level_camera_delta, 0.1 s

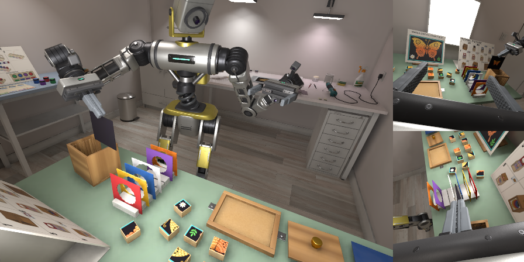R -279 247 553, 61 68 -39, -54 0 -84, 1. L 243 201 641, -71 7 -70, -70 -3 71, 110. Base. Camera 501, 2 47 88, 100 -5 0

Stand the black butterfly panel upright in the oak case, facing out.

R452502505501503501499 L500500500 B500500500
